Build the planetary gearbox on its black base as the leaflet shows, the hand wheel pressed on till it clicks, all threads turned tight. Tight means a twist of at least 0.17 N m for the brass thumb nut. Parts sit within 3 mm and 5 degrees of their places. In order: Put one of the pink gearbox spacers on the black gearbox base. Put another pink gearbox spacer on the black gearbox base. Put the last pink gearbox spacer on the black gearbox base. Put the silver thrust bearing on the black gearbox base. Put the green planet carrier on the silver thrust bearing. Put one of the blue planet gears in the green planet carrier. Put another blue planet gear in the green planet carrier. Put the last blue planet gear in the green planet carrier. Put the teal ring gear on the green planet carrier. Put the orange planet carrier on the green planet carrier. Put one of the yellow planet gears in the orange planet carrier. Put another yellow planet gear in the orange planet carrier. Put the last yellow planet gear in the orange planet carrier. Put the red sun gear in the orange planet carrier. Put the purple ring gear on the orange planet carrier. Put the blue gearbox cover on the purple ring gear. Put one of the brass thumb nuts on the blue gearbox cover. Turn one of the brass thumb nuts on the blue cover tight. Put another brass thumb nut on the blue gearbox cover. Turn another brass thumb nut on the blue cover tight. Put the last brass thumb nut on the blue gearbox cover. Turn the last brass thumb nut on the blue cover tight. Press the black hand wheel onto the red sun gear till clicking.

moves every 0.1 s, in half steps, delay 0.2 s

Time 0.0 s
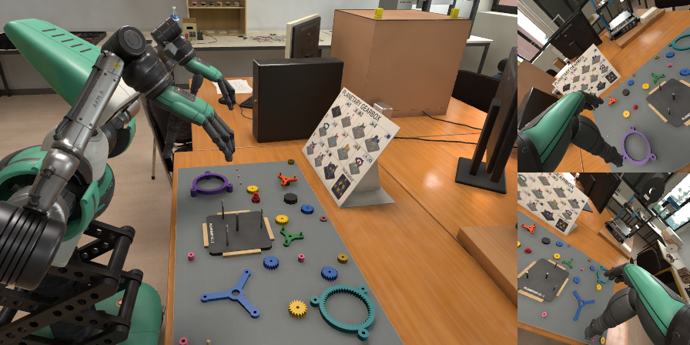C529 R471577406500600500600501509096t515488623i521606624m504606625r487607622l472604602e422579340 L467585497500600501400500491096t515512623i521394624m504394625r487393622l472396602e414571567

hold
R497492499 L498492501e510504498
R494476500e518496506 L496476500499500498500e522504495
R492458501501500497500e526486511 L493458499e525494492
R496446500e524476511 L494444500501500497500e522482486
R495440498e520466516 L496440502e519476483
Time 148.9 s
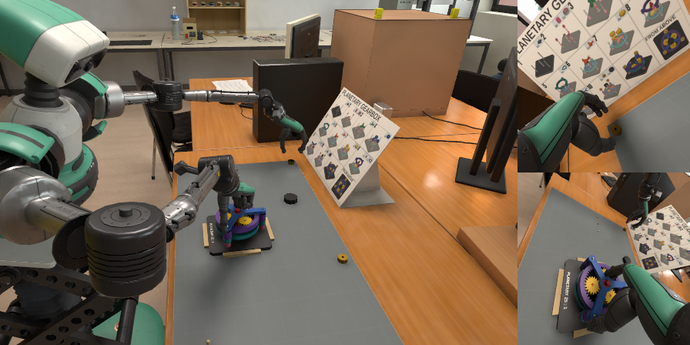C529 R485641439501600494534505594088t515498624i524601625m506601625r490543556l478542551e460577338 L533645553500600502401500484048t515484624i524422625m506422625r490459566l479461559e427590537

R499490498
hold
R500494500
hold
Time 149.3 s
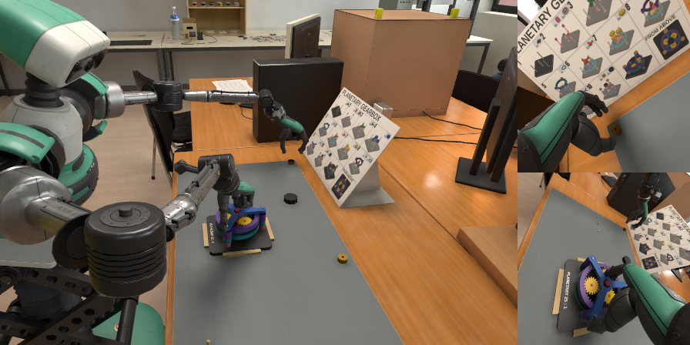C529 R485640439501600494534506594088t515498624i524601625m506601625r490543556l478542551e460577337 L533646553499600502401500484048t515484624i524422625m506422625r490459566l479461559e427590537

hold
hold
R498508501t502515501m499494500
R496514502
R498512501
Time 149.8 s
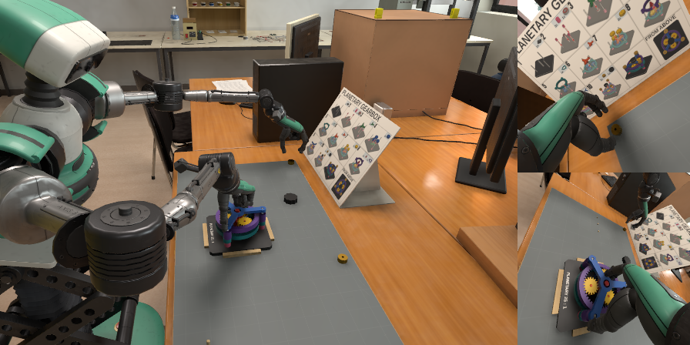C529 R485640439501600493534506594088t515498624i524601625m506601625r490543556l478542551e460576338 L533645553499600502401500484048t515484624i524422625m506422625r490459566l479461559e427590537

hold
hold
R500502500t501511501i500494501m500496501
R500500500t500504500i500498500m500499500
Rt500499500i500501500m500501500
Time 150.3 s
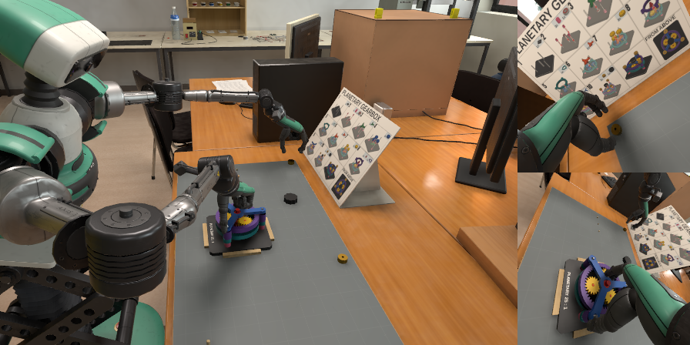C529 R485641439501600494534505594088t515498624i523601625m506601625r490543556l478542551e460577338 L533645553500600502401500484048t515484624i524422625m506422625r490459566l479461559e427590537

Ri500501500m500501500
Rt500498500i500502500m500502500
Rt500498500i500502500m500503500
Rt500494499i500503499m500506500r500499501l500499501
Rt500492499m500505501r500500503
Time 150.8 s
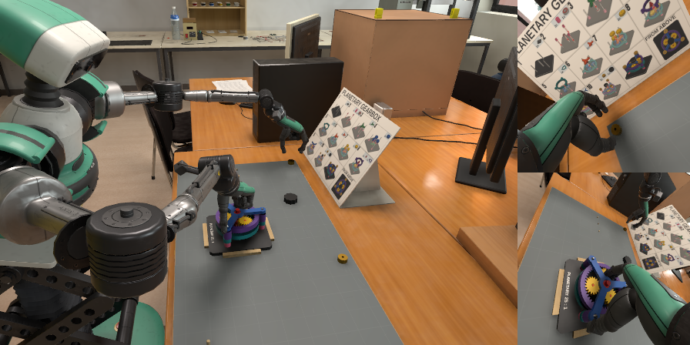C529 R485641439501600494534506594092t515495624i524603625m506602624r490543556l478542551e460577338 L533645553499600502401500484048t515484624i524422625m506422625r490459566l479461559e427590537

Rt500494499m500504501r500498506l500499504
Rr500499503
Rr501497504l501499506
Ri500505498m500499500r500498504l501500503
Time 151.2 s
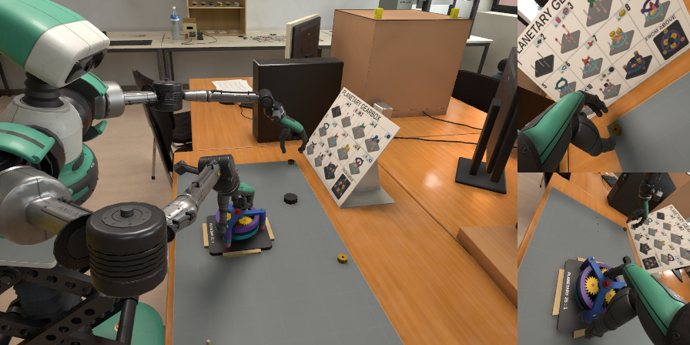C529 R485641439501600494534506594096t515487623i523602625m506608625r490542559l478540552e460577338 L533645553500600502401500484048t515484624i524422625m506422625r490459566l479461559e427590537

Ri501506498r500499503l500500503
Ri501505498m501498500r500500502l500500502
Ri500502499
Rm500497501r500501501
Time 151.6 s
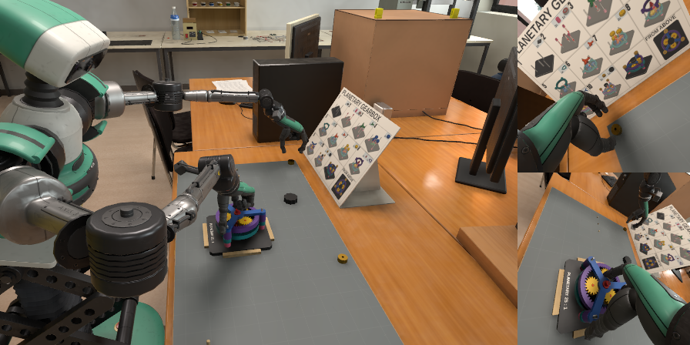C529 R485641439501600494534506594096t515487623i523604625m506609625r490539564l478540558e460577338 L533645553499600502401500484048t515484624i524422625m506422625r490459566l479461559e427590537

Rm500497501r500501501
Rl501499501
Rm500496501
hold
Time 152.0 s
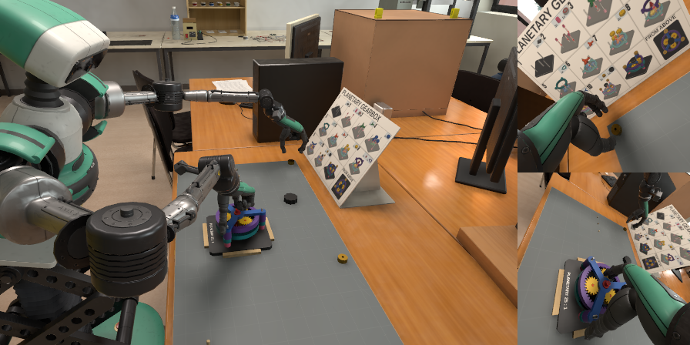C529 R485641439501600494534506594096t515487623i524606624m506608625r490540566l478540559e460577338 L533645553499600502401500484048t515484624i524422625m506422625r490459566l479461559e427590537

hold
hold
hold
hold
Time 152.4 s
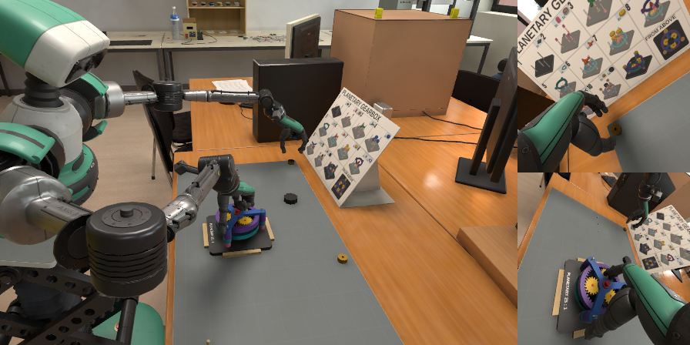C529 R485641439501600494534505594096t515487623i523606624m506607625r490540566l479539560e460577338 L533645553499600502401500484048t515484624i524422625m506422625r490459566l479461559e427590537

hold
hold
Rm500497500
hold
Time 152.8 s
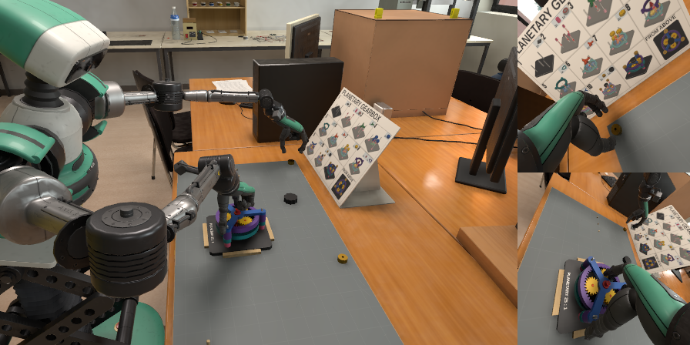C529 R485641439501600494534505594096t515487623i523606624m506607625r490540566l479539560e460577338 L533645553499600502401500484048t515484624i524422625m506422625r490459566l479461559e427590537

hold
hold
hold
Rm500498501
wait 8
Rm500499500
hold
hold
hold
hold
hold
hold
hold
Rm500499501
hold
hold
hold
hold
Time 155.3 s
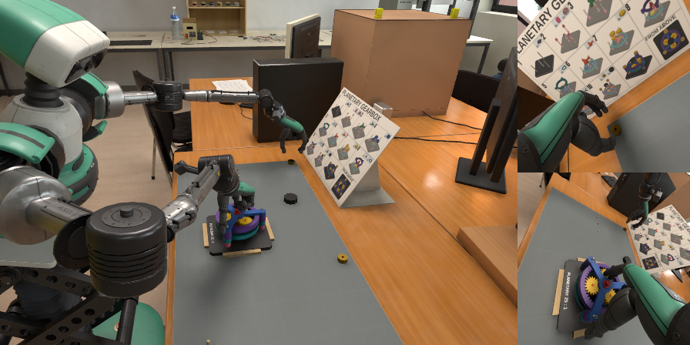C529 R485641439501600494534505594096t515487623i523606624m506606626r490540566l479539560e460577338 L533645553499600502401500484048t515484624i524422625m506422625r490459566l479461559e427590537

hold
hold
hold
hold
Rm499499500
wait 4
Rm500499500
hold
hold
hold
Rm501499501
hold
hold
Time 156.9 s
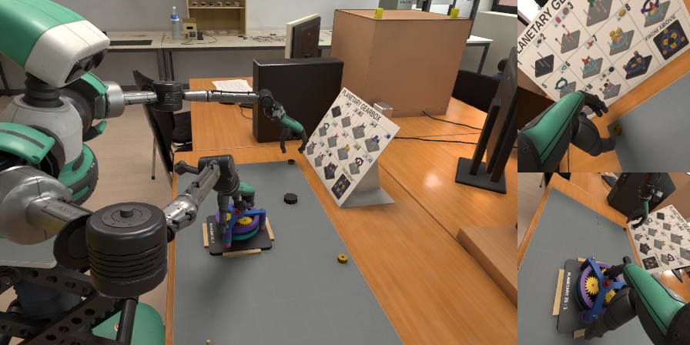C529 R485641439501600494534506594096t515487623i523606624m506606625r490540566l479539560e460577338 L533645553499600502401500484048t515484624i524422625m506422625r490459566l479461559e427590537

hold
hold
hold
hold
hold
Rm500499500
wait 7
Rm499499500
hold
Rm499499501
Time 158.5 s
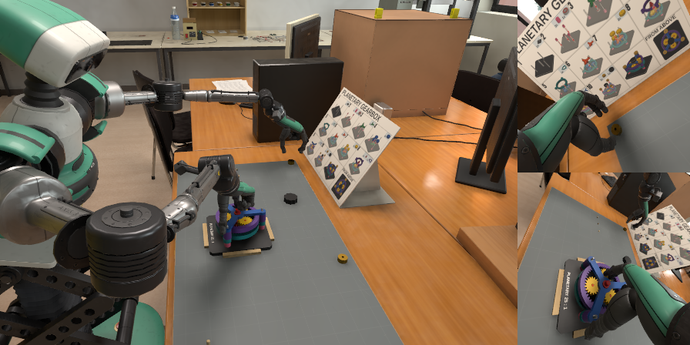C529 R485641439501600494534505594096t515487623i523606624m507606625r490540566l479539560e460577338 L533645553499600502401500484048t515484624i524422625m506422625r490459566l479461559e427590537

hold
Rm500499501
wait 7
Rm501499500
hold
hold
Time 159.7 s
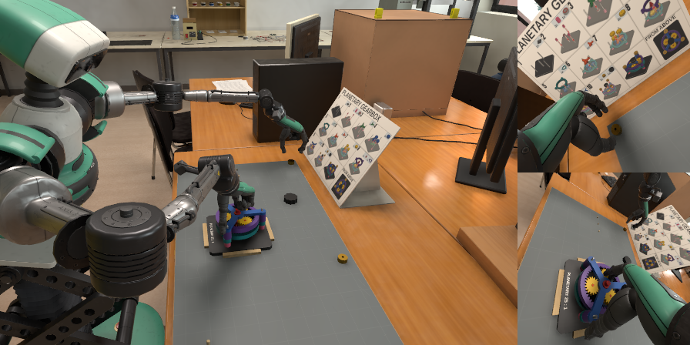C529 R485641439501600494534505594096t515487623i523606624m506606626r490540566l479539560e460577338 L533645553500600502401500484048t515484624i524422625m506422625r490459566l479461559e427590537

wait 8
Rm499500500
hold
hold
hold
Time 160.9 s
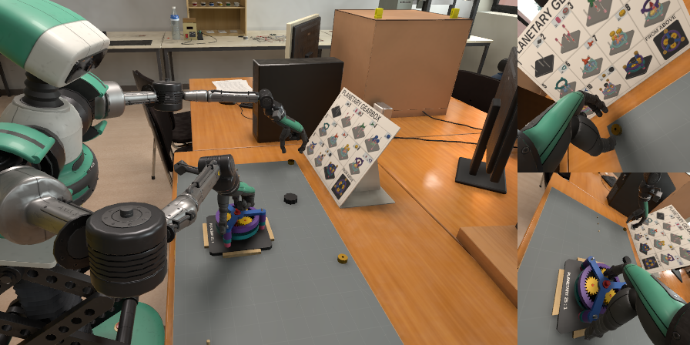C529 R485641439501600494534505594096t515487623i523606624m506606625r490540566l479539560e460577338 L533645553499600502401500484048t515484624i524422625m506422625r490459566l479461559e427590537

hold
Rm500499501
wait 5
Rm501500500
hold
hold
hold
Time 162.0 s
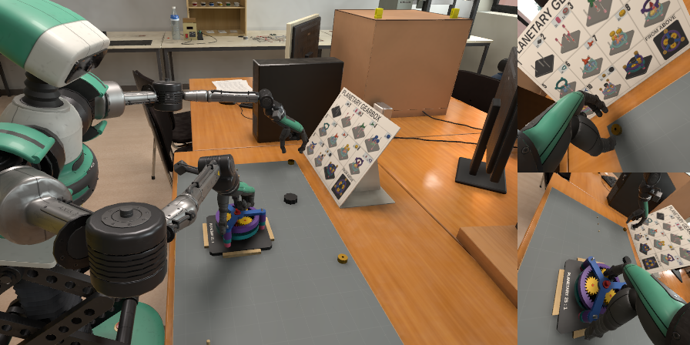C529 R485641439501600494534505594096t515487623i523606624m506606625r490540566l479539560e460577338 L533645553500600502401500484048t515484624i524422625m506422625r490459566l479461559e427590537

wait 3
Rm500499500
hold
R498496501t500510502i500492501m500496500 L498504501t500496500i500504500m500504500
R500480500t500515501i500486501m500490500 L497518503499498498500t500495500i500505500m500505500
R507464497500500500500t500516501i500485501m499500500 L497532503i500505500m500505500
R533456490502504499500t500512500i500499501m500504500 L497536503t500496500i500505500m500505500
R561460481502506499500t500512500e497484497 L498534501t500496500i500505500m500505500
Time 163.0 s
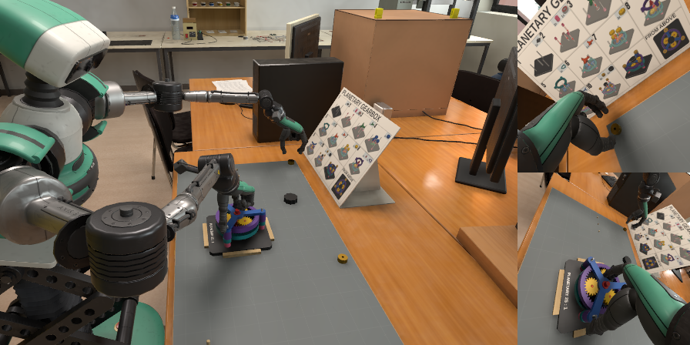C529 R485639439501600494534506594089t515496624i523599625m507602625r490540566l479539560e460577338 L533647553500600502401500484041t515482624i524425626m506425625r490459566l479461559e426590537

R587476474503510501500t500501500i500498500m500498500e499490503 L499532498t500496500i500505500m500505500
R601492472503510501500t500502500i500493500m500494500r500500499l500500499e504498509 L501526497t500496500i500506500m500505500
R606500473502512499500t500503500i500499500m500497500r499500500e507510512 L500514500t500496500i500506500m500505500
R608504472502512499500i500498500m500494500r500500501e512514519 Lt500496500i500506500m500505500
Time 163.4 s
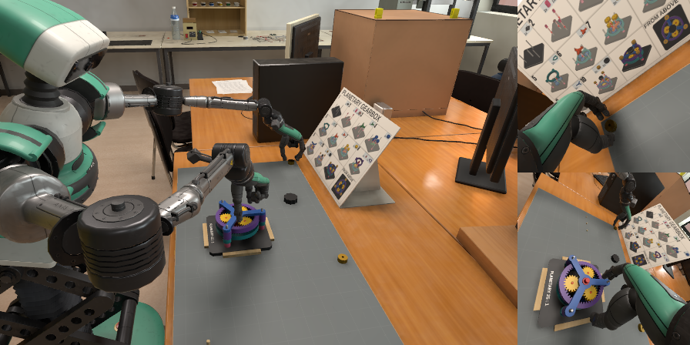C529 R496632436500600495538505592075t515510624i524596626m506605625r490540566l479539560e459574337 L533654554500600501401501484031t515477624i524431626m506432625r490459566l479461559e427593536

R605506471502512499500t500504500i500492500m500490500r500500501e515514524 L500498500t500496500i500506500m500505500
R603514472502512499500t500503500i500490500m500488500e514516527 Lt500495500i500506500m500505500
R603522472504512498500t500503500i500490500m500488500e517520536 Lt500501500i500501500m500505500
R601530472504512498500i500497500m500488500 Lt500495499i499503499m500501499
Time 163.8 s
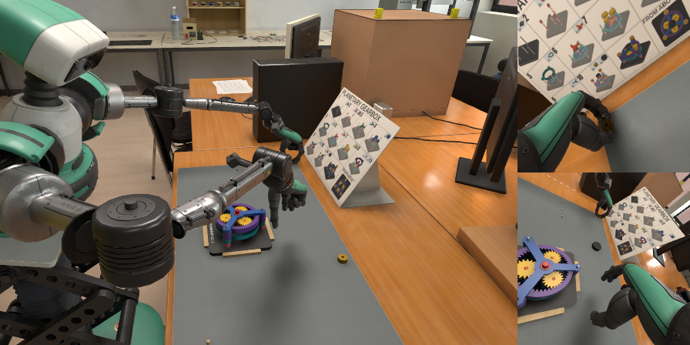C529 R518633430499600496546504589065t515512624i524590626m506596625r490540566l479539559e462576341 L533656554500600501401500484020t515473625i524438626m506438625r490459566l479461559e427594535

R601532472501510497500i500496500m500490500 Lt501488497i499505498m500503498r500500498l500500498
R598534474501510497500t500501500i500496500m500495500 L500496500t501485496i499506498r500500497
R589538475502510499500t500502500i500498500m500499500r500500499 L500480500t501489497r500500497l501500497
R572542480502510499500t500499500i500499500m500499500 L494466492m499504498r500500497
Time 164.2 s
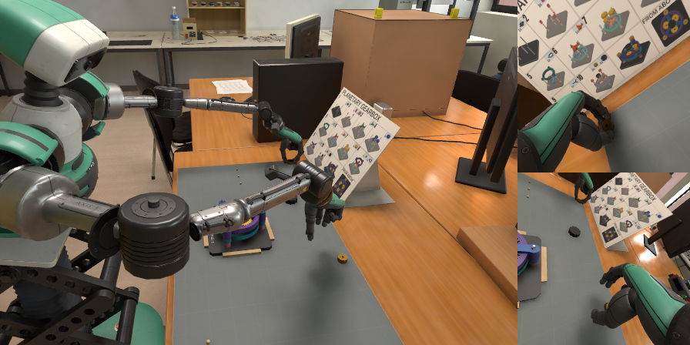C529 R540638424499600498552502585051t515515624i524581626m506581625r490540566l479539559e465581351 L533656554500600502401501484018t515473625i524440626m506439625r490459565l479461559e427594535

R540542487t500499500 L480462467501496502500m499505498r500500497l501499498
R516536496t500499500 L462470440501490502500t501489498i499507498r500500497l501499498
R504518498t500501500l500500501 L449480421500486500500t501488497m500505498r500500497l500500498
Rt500501500 L445492410500486500500t502486496i498508497m500506497l500500498
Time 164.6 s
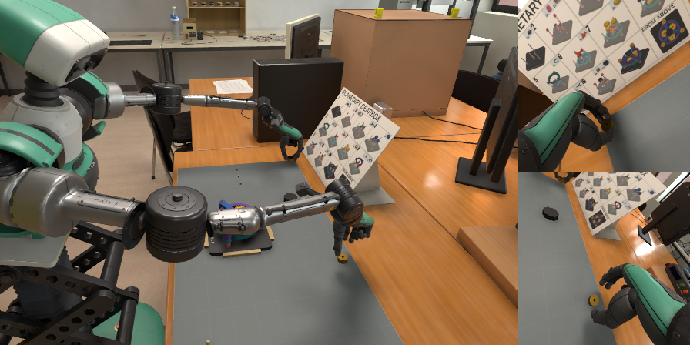C529 R555647420498600500557501582048t515515624i524579626m506579625r490540566l479539559e468588365 L531651551500600502402500483017t515472624i524439626m506439625r490460561l479460555e424592539

R500498500 L443498407498486501500r500499497l500500498e466490523
L443500407499486503500l500499498
L443498407499484503500t501486496m500505498
Rr500500501 L443498407498484501500
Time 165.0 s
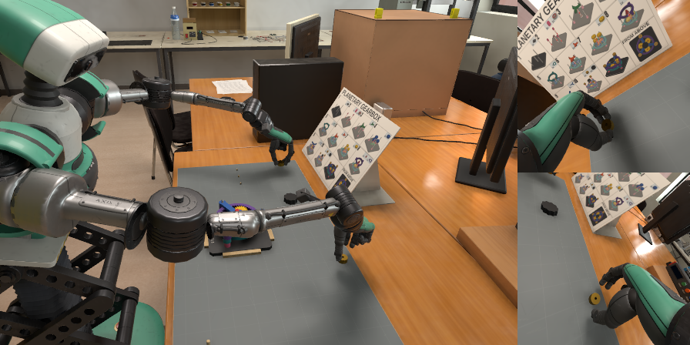C529 R555649420499600499557501582048t515516624i524579626m506578625r490540566l478539560e468589366 L521649533500600502404501473017t515471624i524440626m506440625r490459558l479460553e414590546

L443498407500484500500r500499499l500499499
L443496407501486502500
L443490407499484503500
L446480408499484503500e525498487
